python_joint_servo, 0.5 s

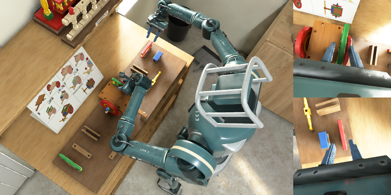R joints 77 42 -92 36 -56 81 -102, 573 -370 136, 0 51 -86, 100 0 0, 38. L joints 64 13 -78 96 -148 89 76, 526 -7 171, 57 0 -82, -1 -100 0, 38. Torso joints 465. Base. Camera 140 535 1547, 16 -37 -92, -84 -54 7
right.servo_j([1.348, 0.740, -1.605, 0.634, -0.986, 1.419, -1.786])
right.gripper.move(0.038)
left.servo_j([1.124, 0.235, -1.365, 1.671, -2.591, 1.554, 1.323])
left.gripper.move(0.038)
torso.move(0.465)
base.move(0.000, 0.000, 0.000)

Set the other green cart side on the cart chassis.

right.servo_j([1.347, 0.738, -1.605, 0.632, -0.986, 1.419, -1.787])
left.servo_j([1.178, 0.251, -1.344, 1.775, -2.531, 1.651, 1.356])
